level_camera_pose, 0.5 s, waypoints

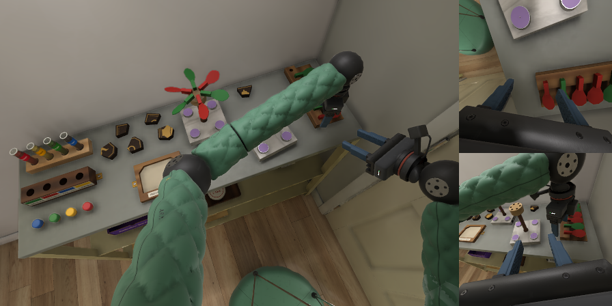R 295 594 296, -53 47 71, 80 0 60, 47. L 279 733 470, 1 100 -1, 8 1 100, 78. Base. Camera 1696, -5 91 41, 100 5 0
R574648324447547571580500560047 L570683367501600499508501600078 B500500500

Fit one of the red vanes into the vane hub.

L576694375519598506469501595078
